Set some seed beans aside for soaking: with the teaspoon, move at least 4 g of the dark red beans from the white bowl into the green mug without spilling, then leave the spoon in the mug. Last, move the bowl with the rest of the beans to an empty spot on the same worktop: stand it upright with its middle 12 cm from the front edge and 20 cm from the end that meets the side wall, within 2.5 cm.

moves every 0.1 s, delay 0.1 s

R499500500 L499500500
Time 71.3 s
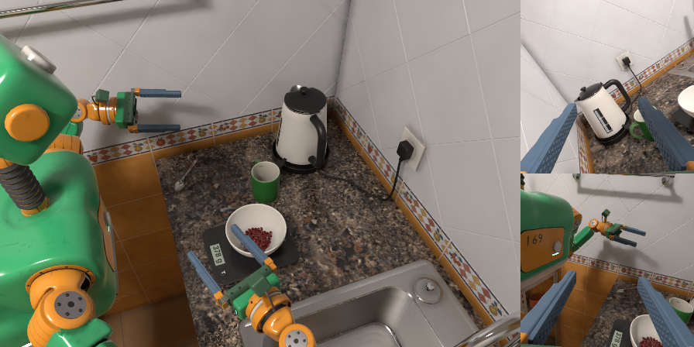C547 R476652350441506580580497560080e468657277 L450654443599508507503540409080e367684410

R499497499 L499497499
R499490499e500491500 L499490499e500491501
R499482500e500482500 L499482499e500482500
R498478500e500478500 L498478500e500478499
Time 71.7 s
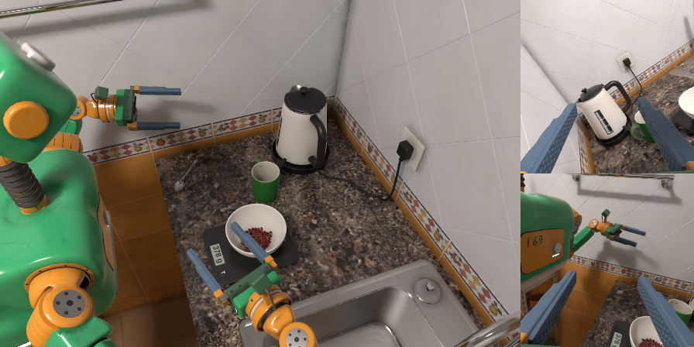C547 R477649350441506580580497560080e469656277 L450651442599508507503540409080e367683411

R498481499e500479500 L498480500e501479498
R499487499e500485500 L499487500e501485498
hold
L499499499
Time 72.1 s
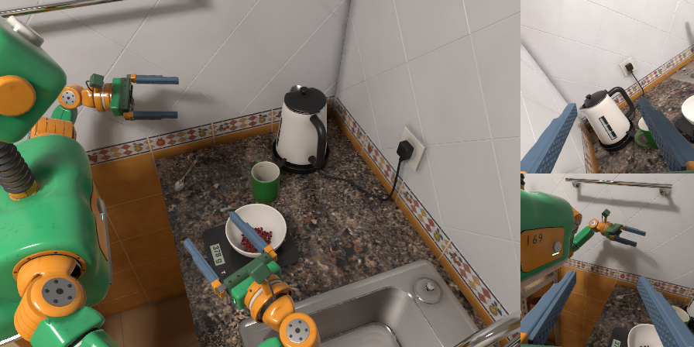C547 R476642350441506580580497560080e468647277 L450644443599508507503540408080e367674410

hold
hold
hold
L500505497503501501460
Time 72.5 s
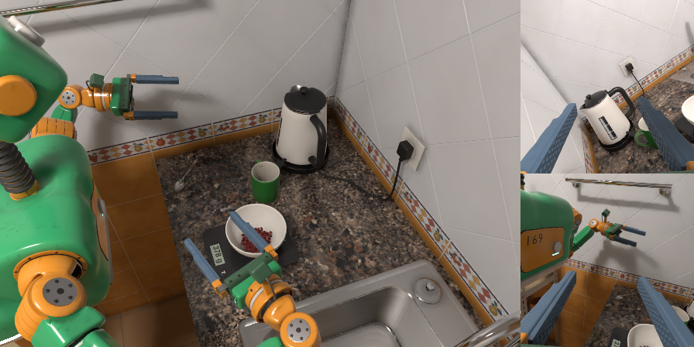C547 R477642350440506580580497560080e468647277 L450644442599508507503540409080e367674410

L501512495506502502460
L503523491511504505460
L504532488516506508480
L504541487521509512500
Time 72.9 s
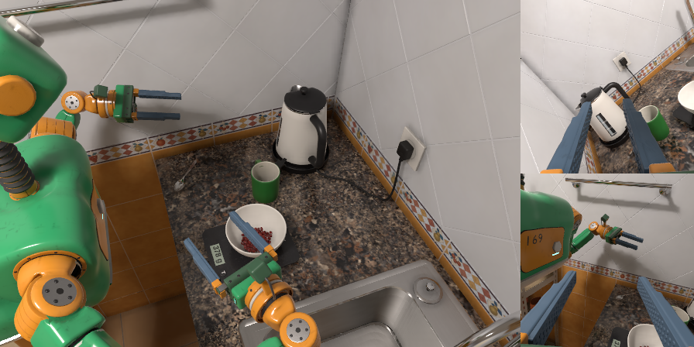C547 R476642350441506580580497560080e468647277 L451651440599512504497551414030e367676408

L503547490524511516500
L501548495525514520500
L499545502524516523500
L495541509523517526500
